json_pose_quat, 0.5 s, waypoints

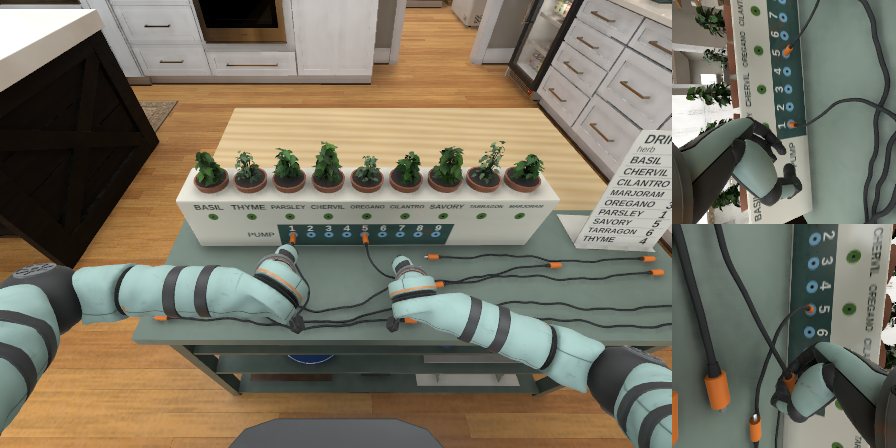R 472 -184 813, 25 -58 -78, 91 40 0, 0, tips 15 34 91, 16 42 91, 5 38 52. L 444 133 897, 29 58 -77, -89 45 0, 8, tips 14 -25 90, 15 -54 91, 5 -37 62. Base. Head 0 45. Camera 117 -1 1411, 65 0 -76, 0 -100 0
{"right": {"position": [0.472, -0.184, 0.813], "rotation": [0.279, 0.514, 0.790, -0.184], "gripper": 0.000, "thumb": [0.015, 0.034, 0.091], "index": [0.016, 0.042, 0.091], "middle": [0.005, 0.038, 0.052]}, "left": {"position": [0.444, 0.133, 0.897], "rotation": [0.290, -0.494, 0.799, 0.180], "gripper": 0.008, "thumb": [0.014, -0.025, 0.090], "index": [0.015, -0.054, 0.091], "middle": [0.005, -0.037, 0.062]}, "base": [0.000, 0.000, 0.000], "head": [0.000, 0.778]}

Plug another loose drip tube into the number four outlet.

{"right": {"position": [0.471, -0.186, 0.784], "rotation": [0.278, 0.558, 0.756, -0.201], "thumb": [0.018, 0.052, 0.078], "index": [0.020, 0.026, 0.079]}, "left": {"index": [0.015, -0.053, 0.091]}}
